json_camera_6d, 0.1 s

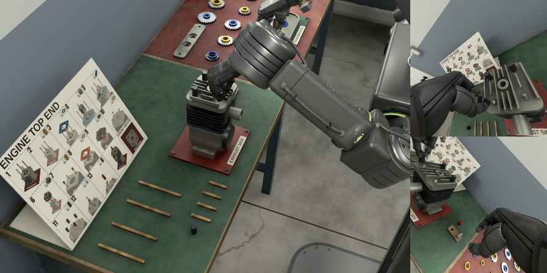R 181 -302 1494, -1 69 73, -99 -10 9, 15, tips 13 20 104, 13 58 105, 5 37 62, -8 34 55, -18 33 50. L 37 -113 1340, -1 69 73, 100 -3 5, 3, tips 13 -27 105, 13 -49 106, 5 -37 52, -9 -36 47, -18 -36 43. Base. Camera 1954, 1 -68 -73
{"right": {"position": [0.181, -0.302, 1.494], "rotation": [-0.132, 0.721, -0.681, -0.991, -0.100, 0.086], "gripper": 0.015, "thumb": [0.013, 0.020, 0.104], "index": [0.013, 0.058, 0.105], "middle": [0.005, 0.037, 0.062], "ring": [-0.008, 0.034, 0.055], "little": [-0.018, 0.033, 0.050]}, "left": {"position": [0.037, -0.113, 1.340], "rotation": [-0.058, -0.726, 0.685, 0.998, -0.035, 0.048], "gripper": 0.003, "thumb": [0.013, -0.027, 0.105], "index": [0.013, -0.049, 0.106], "middle": [0.005, -0.037, 0.052], "ring": [-0.009, -0.036, 0.047], "little": [-0.018, -0.036, 0.043]}, "base": [0.000, 0.000, 0.000]}

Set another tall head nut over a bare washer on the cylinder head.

{"right": {"position": [0.181, -0.302, 1.494], "rotation": [-0.132, 0.720, -0.681, -0.991, -0.100, 0.086], "gripper": 0.014, "thumb": [0.012, 0.020, 0.104], "index": [0.012, 0.058, 0.105], "middle": [0.005, 0.037, 0.062], "ring": [-0.008, 0.034, 0.055], "little": [-0.018, 0.033, 0.050]}, "left": {"position": [0.035, -0.115, 1.346], "rotation": [-0.058, -0.723, 0.689, 0.998, -0.032, 0.051], "gripper": 0.000, "thumb": [0.014, -0.038, 0.101], "index": [0.015, -0.037, 0.102], "middle": [0.005, -0.037, 0.052], "ring": [-0.009, -0.036, 0.046], "little": [-0.018, -0.036, 0.043]}, "base": [0.000, 0.000, 0.000]}
